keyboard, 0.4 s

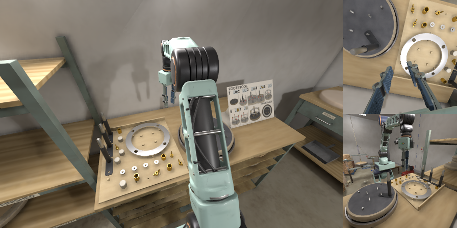R -11 406 643, 0 100 1, -69 0 -72, 42. Base. Camera 680, 0 61 79, 100 0 0

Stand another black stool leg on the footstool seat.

> a94 f12 s58 e16
